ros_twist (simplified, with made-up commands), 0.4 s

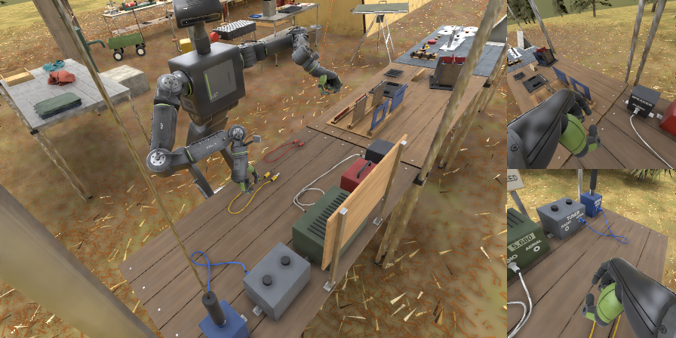R 462 -201 104, 37 28 -89, 25 -95 -19, 10, tips 17 29 106, 18 65 108, 7 44 74, -10 40 66, -22 39 59. L 457 336 269, 40 -24 -88, -51 -86 0, 10, tips 17 -29 106, 17 -65 108, 6 -44 74, -10 -40 66, -22 -40 59. Base. Camera 1023 -676 827, -58 50 -65, 72 69 -11

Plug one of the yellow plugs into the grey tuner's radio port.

right_twist: {linear: {x: -0.041, y: 0.117, z: -0.025}, angular: {x: -0.10, y: -0.11, z: 1.06}}
right_gripper: {position: 0.010}
right_thumb: {thumb_x: 0.000, thumb_y: 0.000, thumb_z: 0.000}
right_index: {index_x: 0.000, index_y: 0.000, index_z: 0.000}
right_middle: {middle_x: 0.000, middle_y: 0.000, middle_z: 0.000}
right_ring: {ring_x: 0.000, ring_y: 0.000, ring_z: 0.000}
right_little: {little_x: 0.000, little_y: 0.000, little_z: 0.000}
left_twist: {linear: {x: 0.000, y: 0.000, z: 0.000}, angular: {x: 0.00, y: 0.00, z: 0.00}}
left_gripper: {position: 0.011}
left_thumb: {thumb_x: 0.000, thumb_y: 0.000, thumb_z: 0.000}
left_index: {index_x: 0.000, index_y: 0.000, index_z: 0.000}
left_middle: {middle_x: 0.000, middle_y: 0.000, middle_z: 0.000}
left_ring: {ring_x: 0.000, ring_y: 0.000, ring_z: 0.000}
left_little: {little_x: 0.000, little_y: 0.000, little_z: 0.000}
cmd_vel: {linear: {x: 0.000, y: 0.000}, angular: {z: 0.000}}
